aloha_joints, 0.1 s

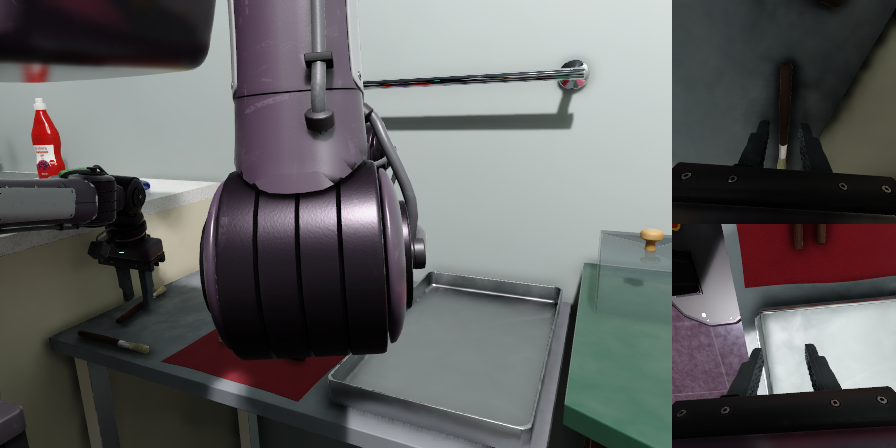R joints -20 11 -22 118 20 -96 -84, 323 -150 832, 0 0 -100, 100 -3 0, 46. L joints -10 3 14 93 2 -74 -3, 412 361 750, 14 13 -98, -22 97 10, 32. Torso joints 811. Base. Camera -218 -392 1104, 86 44 -25, 44 -90 -4
[-0.181, 0.050, 0.237, 1.630, 0.043, -1.294, -0.050, 0.29, -0.350, 0.187, -0.383, 2.059, 0.357, -1.668, -1.471, 0.41, 0.811, 0.000, 0.000, 0.000]

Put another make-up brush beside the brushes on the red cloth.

[-0.176, 0.052, 0.235, 1.607, 0.043, -1.274, -0.050, 0.29, -0.350, 0.187, -0.383, 2.059, 0.356, -1.668, -1.471, 0.41, 0.811, 0.000, 0.000, 0.000]
